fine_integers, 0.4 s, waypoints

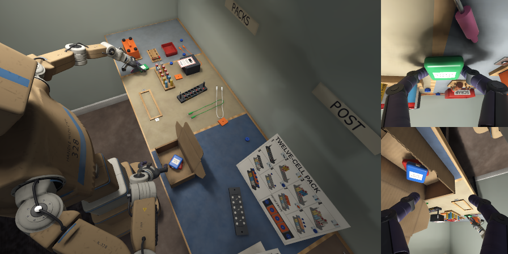R 338 -153 992, 34 50 -80, -83 56 0, 83, tips 0 -50 146, 0 49 147. L 524 627 868, 61 11 -79, -18 98 0, 51, tips 0 34 146, 0 -33 146. Base. Camera 331 -485 1869, 25 44 -86, 89 -45 3
33772,-15331,99163,-11874,22482,3985,8331,0,-5042,14618,0,4949,14676,52428,62694,86757,-2199,24714,756,5090,0,3406,14573,0,-3344,14647,0,0,0

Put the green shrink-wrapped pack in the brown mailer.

33777,-15352,99155,-11871,22473,3982,8280,0,-5058,14616,0,4951,14667,50481,62078,93964,-2109,24729,762,3616,0,1573,14089,0,-901,14016,3,0,1
